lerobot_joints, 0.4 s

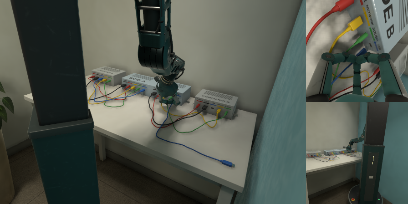R joints -45 9 69 26 -67 53, 380 314 33, 51 19 -84, 81 -44 39, 1, tips 0 -10 137, 5 3 134, -9 5 137. Torso joints 840. Base. Camera -100 -453 454, 39 82 -43, 91 -40 5
{"j1.pos": -44.9, "j2.pos": 9.3, "j3.pos": 68.7, "j4.pos": 25.6, "j5.pos": -67.0, "j6.pos": 52.8, "grip.pos": 1, "thumb_x.pos": 0.0, "thumb_y.pos": -9.8, "thumb_z.pos": 136.6, "index_x.pos": 5.3, "index_y.pos": 3.1, "index_z.pos": 134.2, "middle_x.pos": -8.7, "middle_y.pos": 5.0, "middle_z.pos": 136.7, "t1.pos": 840.4, "forward.pos": 0.0, "left.pos": 0.0, "turn_left.pos": 0.0}

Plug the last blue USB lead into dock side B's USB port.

{"j1.pos": -45.2, "j2.pos": 10.8, "j3.pos": 66.2, "j4.pos": 24.7, "j5.pos": -65.1, "j6.pos": 51.4, "grip.pos": 0, "thumb_x.pos": 0.0, "thumb_y.pos": -2.9, "thumb_z.pos": 131.3, "index_x.pos": 0.3, "index_y.pos": 0.1, "index_z.pos": 130.0, "middle_x.pos": 0.3, "middle_y.pos": 0.0, "middle_z.pos": 129.6, "t1.pos": 840.4, "forward.pos": 0.0, "left.pos": 0.0, "turn_left.pos": 0.0}
